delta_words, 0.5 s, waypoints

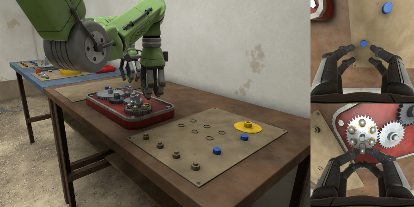R -11 216 730, 0 100 0, -33 0 95, 11, tips 18 -13 146, 18 14 146, -18 7 144, -18 -7 144. L -125 250 1114, 0 100 0, -62 0 78, 36, tips 19 26 147, 18 -26 146, -18 -26 147, -18 25 147. Base. Camera 1082, 0 32 95, 100 1 0

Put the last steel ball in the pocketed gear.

R down 13 tipaway 0 close 11t500508497i500489496m500497499r500503499 L open 1t500500500i500500501m500500500r500500500 B500500500
